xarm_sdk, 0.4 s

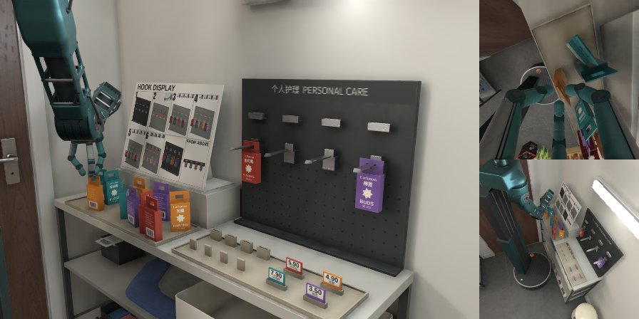R 86 438 128, 0 0 -100, 97 -25 0, 24, tips 0 -20 152, 17 10 152, -17 10 152. Base. Camera 265 -838 427, 22 95 -21, 97 -23 0
arm.set_servo_cartesian([86.3, 438.0, 128.1, 180.0, 0.0, 75.3])
arm.set_gripper_position(136)
arm.move_thumb(0.0, -20.2, 152.4)
arm.move_index(17.4, 10.1, 152.3)
arm.move_middle(-17.3, 10.0, 152.3)
base.move(0.0, 0.0, 0.0)

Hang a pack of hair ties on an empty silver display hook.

arm.set_servo_cartesian([86.3, 438.2, 121.0, 180.0, -0.2, 75.2])
arm.set_gripper_position(118)
arm.move_thumb(0.0, -17.2, 152.4)
arm.move_index(15.4, 9.1, 152.3)
arm.move_middle(-15.3, 9.0, 152.3)
